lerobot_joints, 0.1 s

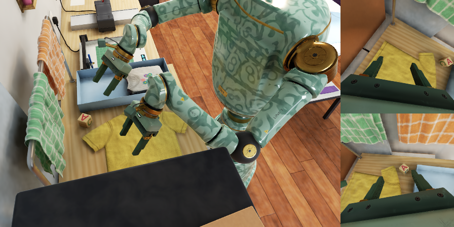R joints 69 32 -61 105 63 -94 80, 603 -123 178, 72 13 -68, 18 -98 -1, 75. L joints 60 17 -47 96 68 -125 96, 592 123 146, 57 7 -82, 11 -99 0, 75. Torso joints 391. Base. Camera 678 562 795, -29 -57 -76, -90 44 1
{"right_j1.pos": 69.1, "right_j2.pos": 32.3, "right_j3.pos": -61.0, "right_j4.pos": 104.6, "right_j5.pos": 63.2, "right_j6.pos": -93.9, "right_j7.pos": 79.5, "right_grip.pos": 68, "left_j1.pos": 60.1, "left_j2.pos": 16.7, "left_j3.pos": -46.8, "left_j4.pos": 96.2, "left_j5.pos": 67.7, "left_j6.pos": -125.4, "left_j7.pos": 96.2, "left_grip.pos": 68, "t1.pos": 390.9, "forward.pos": 0.0, "left.pos": 0.0, "turn_left.pos": 0.0}

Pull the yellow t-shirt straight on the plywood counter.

{"right_j1.pos": 69.2, "right_j2.pos": 27.6, "right_j3.pos": -62.4, "right_j4.pos": 99.6, "right_j5.pos": 62.0, "right_j6.pos": -94.9, "right_j7.pos": 81.1, "right_grip.pos": 64, "left_j1.pos": 59.5, "left_j2.pos": 17.5, "left_j3.pos": -47.1, "left_j4.pos": 93.9, "left_j5.pos": 64.8, "left_j6.pos": -121.2, "left_j7.pos": 93.5, "left_grip.pos": 64, "t1.pos": 390.9, "forward.pos": 0.1, "left.pos": 0.0, "turn_left.pos": 0.0}
